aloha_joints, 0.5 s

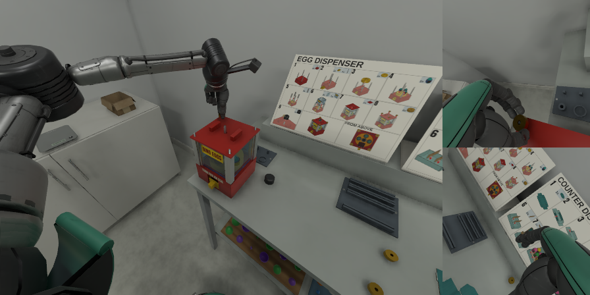R joints 130 94 -102 104 96 -74 -4, 459 -440 1086, -1 1 -100, 96 26 -1, 96, tips 15 -12 123, 24 106 124, 6 106 126, -10 41 66, -22 39 60. L joints 118 50 -108 94 69 -77 75, 603 265 1026, -3 -1 -100, -88 -48 3, 23, tips 16 -26 124, 24 -63 125, 6 -65 125, -10 -40 64, -21 -39 58. Torso joints 246. Base. Head 25 34. Camera 134 38 1307, 67 35 -65, 42 -91 -5
[2.061, 0.867, -1.884, 1.634, 1.204, -1.343, 1.305, 0.24, 0.016, -0.026, 0.124, 0.024, -0.063, 0.125, 0.006, -0.065, 0.125, -0.010, -0.040, 0.064, -0.021, -0.039, 0.058, 2.269, 1.633, -1.781, 1.815, 1.681, -1.295, -0.066, 1.00, 0.015, -0.012, 0.123, 0.024, 0.106, 0.124, 0.006, 0.106, 0.126, -0.010, 0.041, 0.066, -0.022, 0.039, 0.060, 0.246, 0.000, 0.000, 0.000, 0.433, 0.599]

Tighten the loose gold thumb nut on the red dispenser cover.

[2.046, 0.811, -1.880, 1.593, 1.184, -1.443, 1.446, 0.04, 0.017, -0.041, 0.121, 0.022, -0.055, 0.123, 0.006, -0.058, 0.122, -0.010, -0.040, 0.060, -0.020, -0.040, 0.055, 2.267, 1.632, -1.783, 1.817, 1.680, -1.293, -0.063, 1.00, 0.015, -0.012, 0.123, 0.024, 0.106, 0.124, 0.006, 0.106, 0.126, -0.010, 0.041, 0.065, -0.021, 0.039, 0.060, 0.247, 0.000, 0.000, 0.000, 0.431, 0.599]
